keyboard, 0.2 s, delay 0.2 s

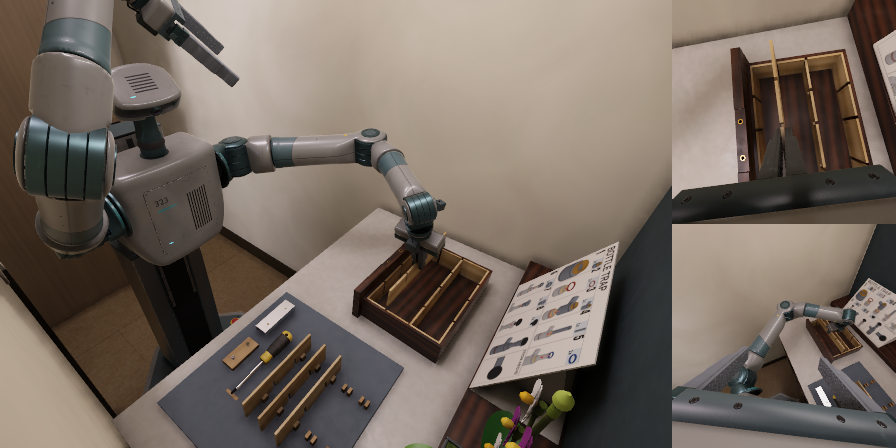R -229 172 777, 54 72 44, 41 24 -88, 128. L 268 717 763, 21 94 26, 77 0 -63, 5. Base. Camera 849, 2 60 80, 100 -3 0

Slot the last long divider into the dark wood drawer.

L> f1 s1 x5
